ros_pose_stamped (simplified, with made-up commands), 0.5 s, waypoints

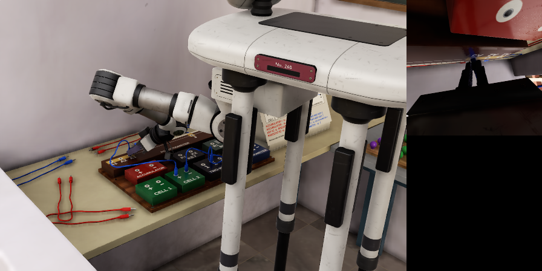R 726 -85 867, 75 27 -61, -34 94 -1, 10. Base. Camera -440 1020 1676, 55 -72 -42, -79 -61 3
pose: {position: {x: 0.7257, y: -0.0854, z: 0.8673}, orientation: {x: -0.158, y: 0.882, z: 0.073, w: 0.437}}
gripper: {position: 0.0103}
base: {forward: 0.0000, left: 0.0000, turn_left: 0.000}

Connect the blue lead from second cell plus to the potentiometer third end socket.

pose: {position: {x: 0.7265, y: -0.0844, z: 0.8666}, orientation: {x: -0.158, y: 0.888, z: 0.071, w: 0.426}}
gripper: {position: 0.0233}
base: {forward: -0.0007, left: 0.0003, turn_left: 0.001}
